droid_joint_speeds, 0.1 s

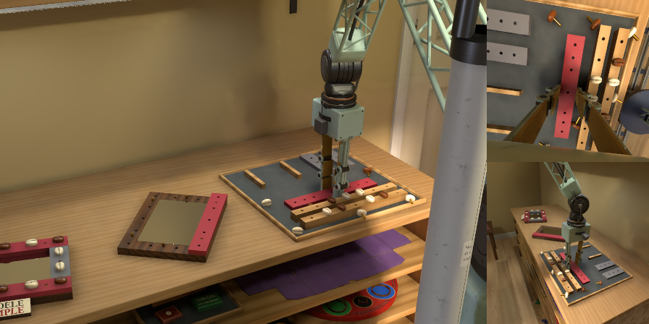R joints 19 55 92 0 33 70, 837 -273 816, 0 0 -100, -100 -2 0, 41. Torso joints 159. Camera -496 745 1681, 79 -44 -43, -48 -88 1

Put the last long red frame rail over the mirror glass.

[-0.03, -0.11, -0.02, -0.01, 0.13, -0.01, 0.82, 0.000]
